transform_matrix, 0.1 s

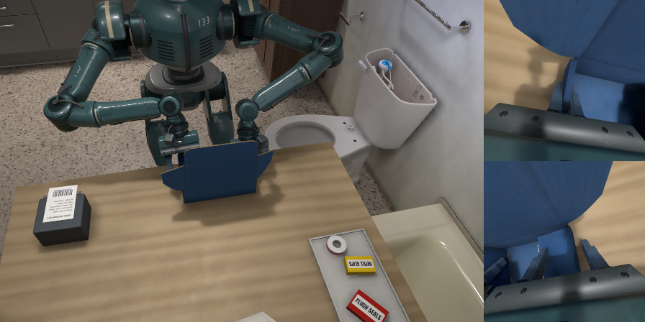R 484 -66 85, 50 5 -86, -2 -100 -8, 64. L 490 136 33, 52 -1 -86, -2 -100 0, 8. Base. Camera 1167 -98 924, -63 19 -75, 24 97 4
right matrix: 0.864 -0.024 0.503 0.484 -0.059 -0.997 0.054 -0.066 0.500 -0.076 -0.862 0.085; gripper: 0.064
left matrix: 0.855 -0.022 0.518 0.490 -0.020 -1.000 -0.009 0.136 0.518 -0.003 -0.855 0.033; gripper: 0.008
base: 0.000 0.000 0.000

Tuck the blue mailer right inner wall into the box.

right matrix: 0.879 -0.023 0.475 0.483 -0.024 -1.000 -0.003 -0.068 0.475 -0.009 -0.880 0.060; gripper: 0.065
left matrix: 0.856 -0.020 0.516 0.490 -0.020 -1.000 -0.006 0.136 0.516 -0.005 -0.856 0.027; gripper: 0.000
